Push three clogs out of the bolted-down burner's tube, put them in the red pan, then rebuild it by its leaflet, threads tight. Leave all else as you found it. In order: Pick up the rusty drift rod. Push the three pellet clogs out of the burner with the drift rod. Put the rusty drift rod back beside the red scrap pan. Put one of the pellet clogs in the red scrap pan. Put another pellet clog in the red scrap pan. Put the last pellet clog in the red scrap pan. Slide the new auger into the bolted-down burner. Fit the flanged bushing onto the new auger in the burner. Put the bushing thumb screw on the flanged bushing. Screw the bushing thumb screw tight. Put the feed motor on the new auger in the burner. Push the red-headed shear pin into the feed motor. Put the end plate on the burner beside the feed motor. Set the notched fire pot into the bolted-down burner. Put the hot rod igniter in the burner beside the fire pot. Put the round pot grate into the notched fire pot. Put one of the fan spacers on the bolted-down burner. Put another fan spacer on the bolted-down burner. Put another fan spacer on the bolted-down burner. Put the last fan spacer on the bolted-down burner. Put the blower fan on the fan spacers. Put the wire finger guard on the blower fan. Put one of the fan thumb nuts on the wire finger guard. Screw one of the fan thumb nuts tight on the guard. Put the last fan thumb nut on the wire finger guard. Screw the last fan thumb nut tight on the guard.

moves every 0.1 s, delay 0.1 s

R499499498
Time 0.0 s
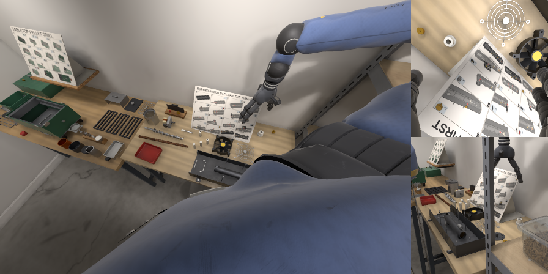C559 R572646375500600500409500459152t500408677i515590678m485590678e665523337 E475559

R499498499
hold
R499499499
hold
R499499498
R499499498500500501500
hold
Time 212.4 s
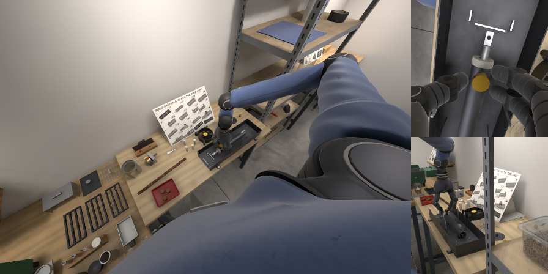C555 R527700371500600500417500555030t500473676i515525678m485526678e625571375 E476555

R500498500500452500500
R500498500500451500500e501495500
R499498500500451500500
R499499500500452500500
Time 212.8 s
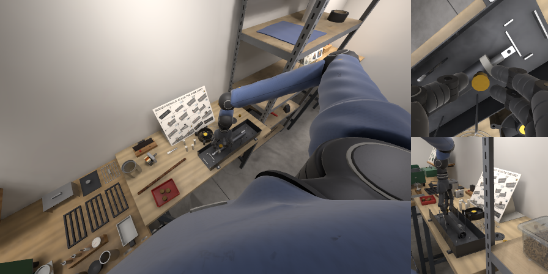C555 R527699371500600500401500486030t500473676i515525678m485526678e625568375 E476555

R499499499500452500500e500497500
R499499499501451500500
R499498500501452500500e498494501
R499498500500452499500
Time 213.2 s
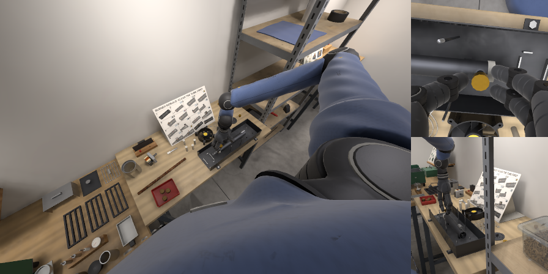C555 R527700372500600501435500424030t500473676i515525678m485526678e624567376 E476555

R498498500500452499500
R498499499500451500500e501497500
R498498499500451500500
R498498498500452500500e500495501
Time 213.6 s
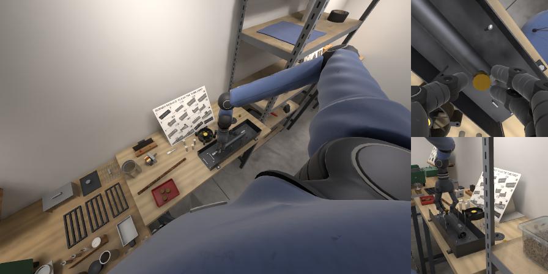C555 R527700372500600501501501400030t500473676i515525678m485526678e622565377 E476555

R499499498500452500500
R499499498500451500500e498495501
R499499498500451500500
R498498498500452500500
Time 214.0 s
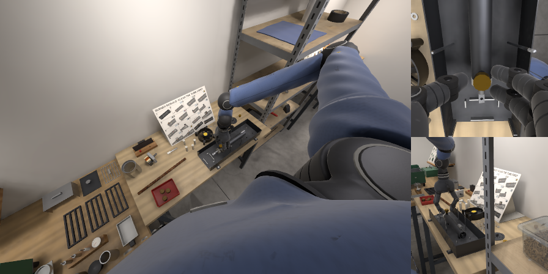C555 R526700372500600501561500420030t500473676i515525678m485526678e621563378 E476555

R499498498500452500500e498494501
R499498497500451500500
R499499497500451500500
R499499498500452500500
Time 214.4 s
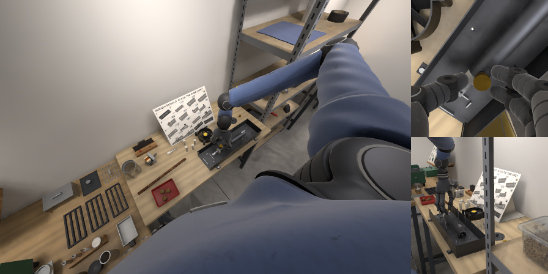C555 R526700371500600500599500490030t500473676i515525678m485526678e620561379 E476555

R500498498500452500500e499493501
R500498497500452500500
R500499497500452500500
R500499498500452499500e498495502
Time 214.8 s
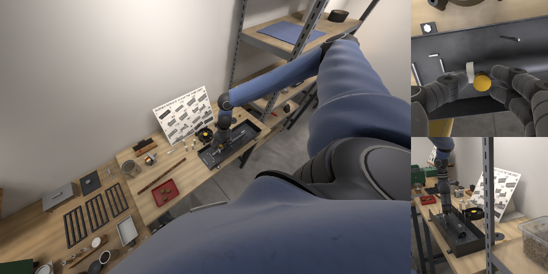C555 R526700371500600500582500558030t500473676i515525678m485526678e619559380 E476555

R500498498500451500500
R500498498500452500500
R501499498500466500500e502495500
R500499499500485500500
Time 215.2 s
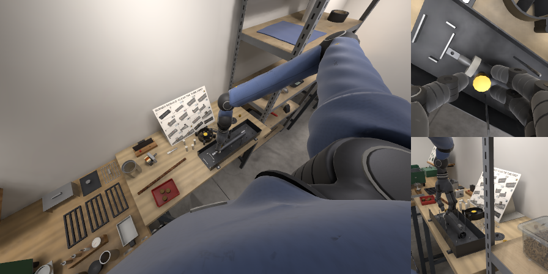C555 R527700370500600500531500595030t500473676i515525678m485526678e617556381 E476555

hold
hold
Rt500501500i500498500
Rt500505500i500495500m500496500
hold
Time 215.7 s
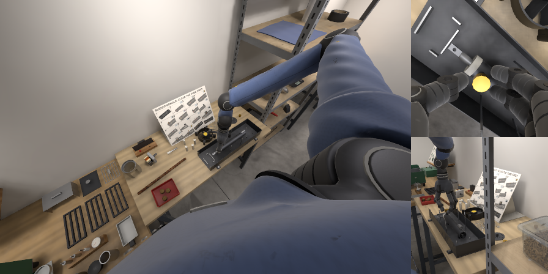C555 R526699371500600500528500596028t500474676i515524678m485526678e617555381 E476555

Rt500505500i500495500
Rt500505500i500495500m500496500
Rt500505500i500495500m500496500
Rt500505500i500495500m500496500
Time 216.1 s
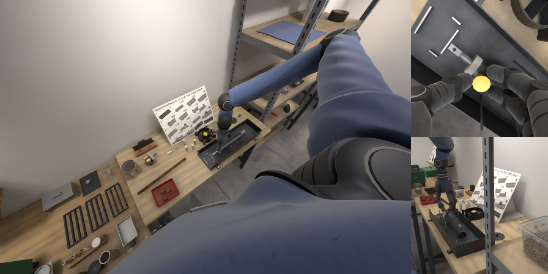C555 R527699371500600500528500596017t500480677i515518678m485521678e617555381 E476555

Rt500499500i500499500m500496501
Rt500504498i500496498m500498499
Rt500511495i500491496m500493497
Rt500518493i500487495m500489495
R499498499501514500500t500518493i500487495m500488496
R499498499501534500500m500489496
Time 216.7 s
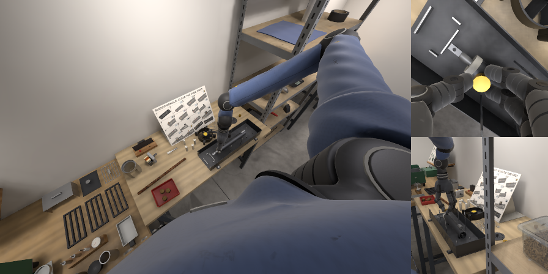C555 R526699371500600500530500595013t500482676i515516678m485518677e617556381 E476555

R499498499500546500500
R499498500500548500500e505505497
R499498500501549500500
R499498499501549500500e504503498
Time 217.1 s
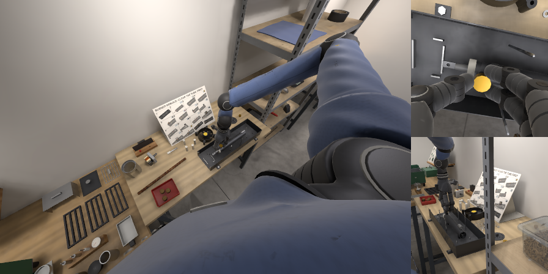C555 R526700371500600501583499556013t500482676i515516678m485518677e618559380 E476555

R499498499500548500500
R499498499500548500500
R500498499500549500500
R500498499501549500500e504505497
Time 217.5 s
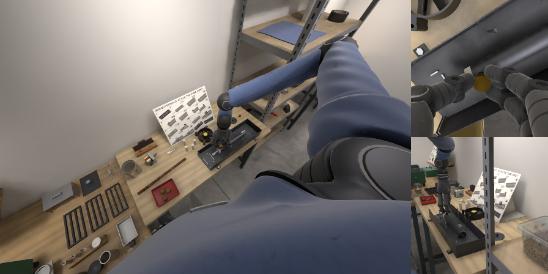C555 R526700371500600501599500487012t500482676i515516678m485518677e620562379 E476555

R500498499501548500500
R499498499500548500500
R500498498500548500500e506503497
R500498498501549500500
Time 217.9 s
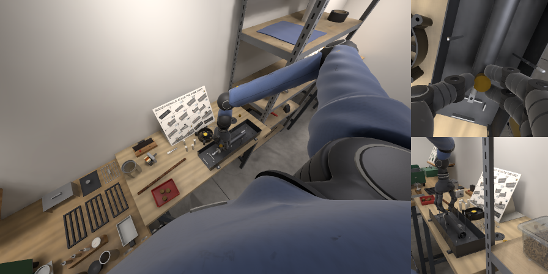C555 R526700372501600500566500425012t500482676i515516678m485518677e621563378 E476555

R499498498501549500500
R499498498500549501500e507505495
R499498498500549501500
R499498498501549500500
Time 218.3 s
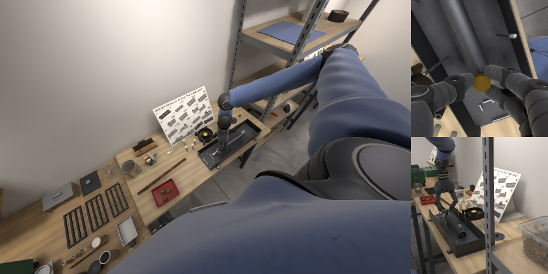C555 R527700372500600501499501400012t500482676i515516678m485518677e622565377 E476555

R499498498501548500500e505504497
R498498498501548500500
R498498498500549501500
R498498498500549501500e505504496
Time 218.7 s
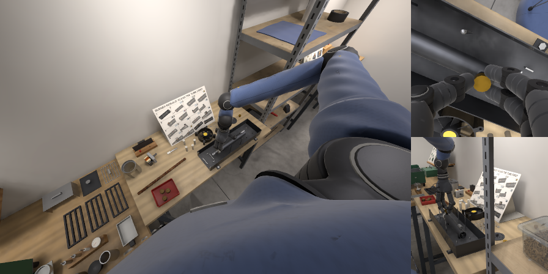C555 R527700372501600501433501426012t500482676i515516678m485518677e624568376 E476555

R498498498501548500500
R498498498501548500500
R498498498500549501500e504503496
R498498499500549501500
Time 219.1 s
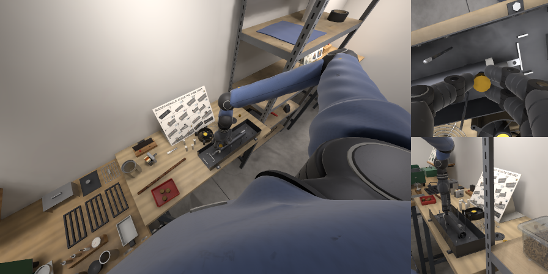C555 R528700371501600501401501488012t500482676i515516678m485518677e624569375 E476555

R498498499501549500500
R498498499501549500500e503505497
R497498499501549501500
R497498499501549501500e504503497
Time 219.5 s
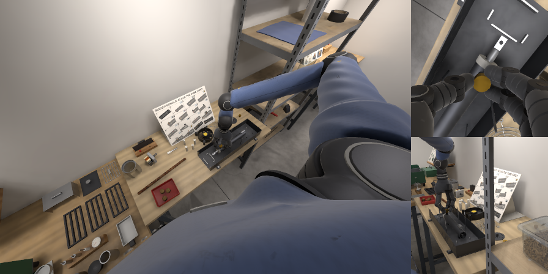C555 R527700371501600501418500558012t500482676i515516678m485518677e625571375 E476555

R498498499500548500500
R498498500500548500500
R498498500501538500500e502502498
R499498499501519500500
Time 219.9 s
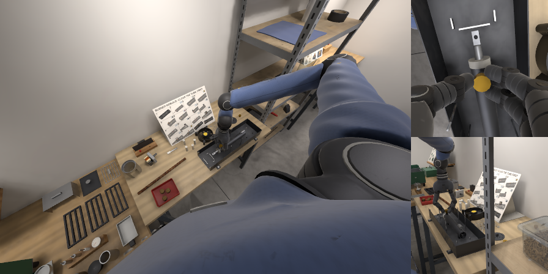C555 R527700371501600500475500597012t500482676i515516678m485518677e625573374 E476555

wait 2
Rt500512495i500491497m500492497
Rt500504498i500497499m500497499
Rt500499500i500501500m500501500
Rt500498500i500502500m500502500
Rt500497500i500503500m500504500
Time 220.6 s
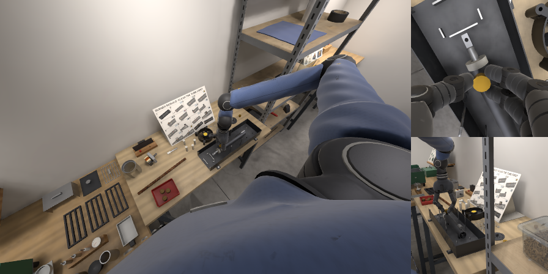C555 R527700371501600501484499599016t500480677i515517678m485519677e625573374 E476555

Rt500496500i500504500m500504500
Rt500493500i500509500m500507500
Rt500495500i500507500m500504500
R499499499
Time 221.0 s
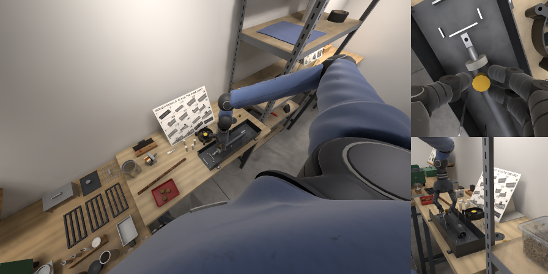C555 R527700371501600501484499599029t500474677i515524678m485525677e625573374 E476555

hold
R499498499500497500500m500500501
R500498499500480500500
R500498499500462500500
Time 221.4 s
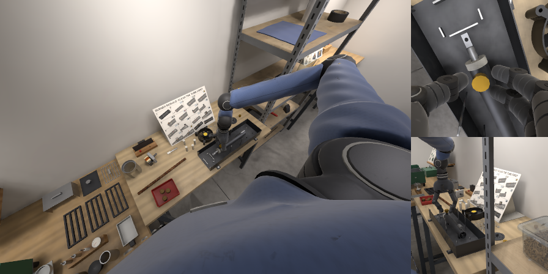C555 R527700371500600501472499596030t500473677i515526678m485526678e625573374 E476555

R501498499500453500500e503495499
R501498499500451500500
R500498500500451500500
R499499500500452499500e500496501
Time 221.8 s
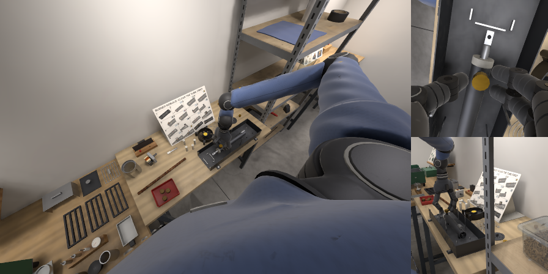C555 R527699371500600501416499554030t500473677i515526678m485526678e626571374 E476555

R499499500500452499500
R499499500500451500500e499493501
R500499499500451500500
R500498500500451499500
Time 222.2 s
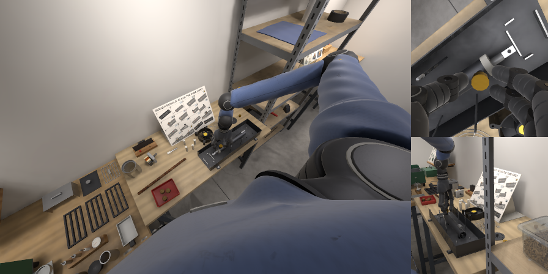C555 R527700372500600501401500485030t500473677i515526678m485526678e625568375 E476555

R500498499500452499500
R499498499500452500500e500495500
R498499499500451500500
R498498500500452500500
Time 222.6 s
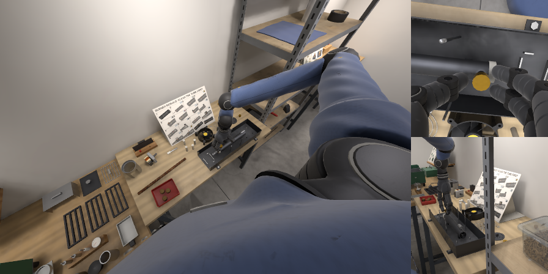C555 R527700372500600501436501423030t500473677i515526678m485526678e624567376 E476555

R499499499500452499500e498495502
R499499499500451499500
R498498499500451499500
R498498499500451500500e500494501
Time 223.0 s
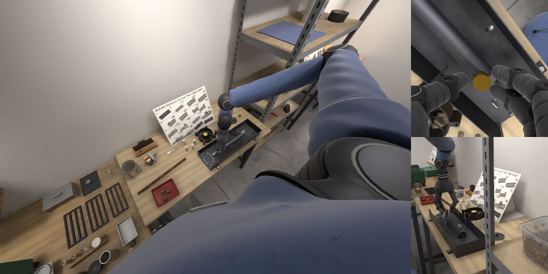C555 R527700372501600501503501400030t500473677i515526678m485526678e622565377 E476555

R498498498500452500500
R498498498500452500500
R499499498500452500500e500496500
R499499498500452500500
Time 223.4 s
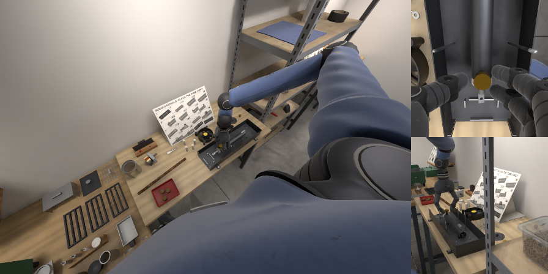C555 R526700372500600501568501427030t500473677i515526678m485526678e621563378 E476555

R499498498500451499500
R499499497500451499500e499495502
R499499498500452500500
R499498498500452500500
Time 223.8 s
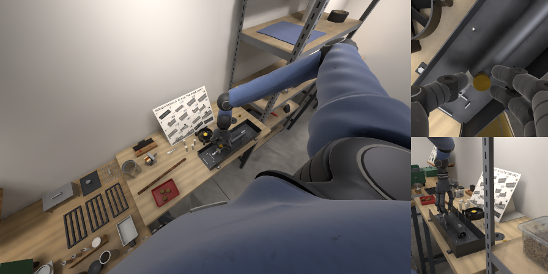C555 R526700372500600501600500491030t500473677i515526678m485526678e619561379 E476555

R500498497500452500500e499495500
R500499497500451500500
R500499498500451499500
R500498498500452499500e499495501
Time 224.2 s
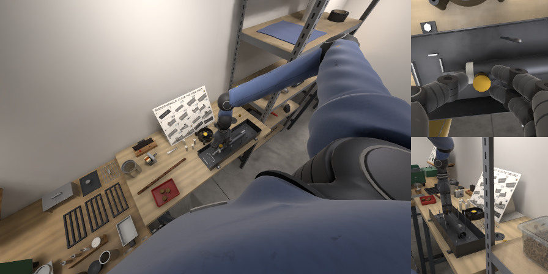C555 R526699371500600501580499560030t500473677i515526678m485526678e618559380 E476555

R500498498500452500500
R500498498500453500500e501493500
R501499498500468499500
R499499499500487500500
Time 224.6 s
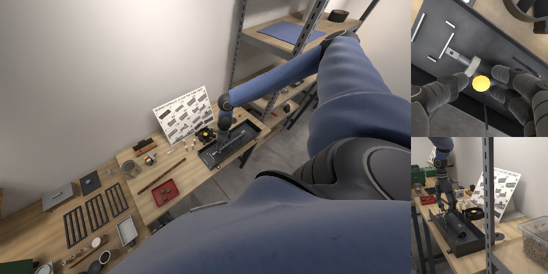C555 R526699371500600502530498595030t500473677i515526678m485526678e617556381 E476555

hold
R500499498500500500500
Rt500502500i500498500m500497500
Rt500505500i500495500m500494500
hold
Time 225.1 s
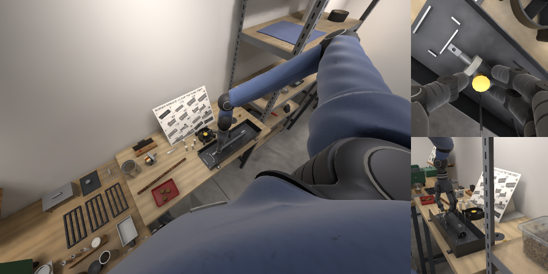C555 R527700371500600501528499596029t500474677i515525678m485525678e617556381 E476555

Rt500505500i500495500m500494500
Rt500505500i500495500m500494500
Rt500505500i500495500m500494500
Rt500501500i500495500m500499499
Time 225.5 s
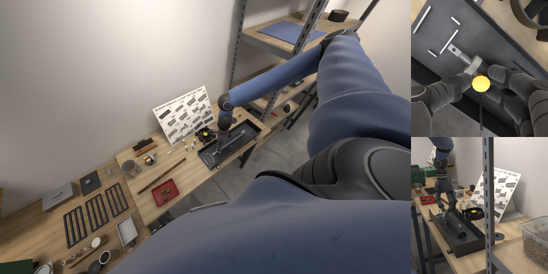C555 R527700371500600501528499596017t500479677i515519678m485519679e617556381 E476555

Rt500499500i500495500
Rt500502500i500499500m500497499
Rt500508497i500497498m500492498
Rt500514495i500493497m500488497
Rt500514494i500491496m500488496
R499498499500501500500m500488496
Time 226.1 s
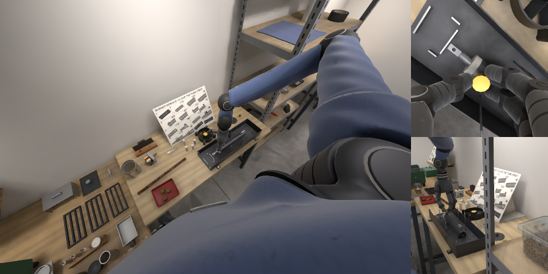C555 R527700371500600501528499596013t500481677i515516678m485518679e617556381 E476555

R499498499500516500500t500513495
R499498499500536500500m500487495
R499498499500546500500t500515494i500491497e504503498
R499498499500548500500t500516493i500490496m500485494
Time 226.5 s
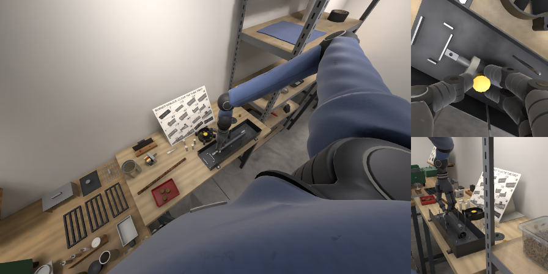C555 R526700371500600501551499586013t500481676i515515677m485518679e618557381 E476555

R499498499500549500500t500518493i500489496m500484494
R499498499500549500500
R499498499501549500500t500517493e507505497
R499498499501548500500
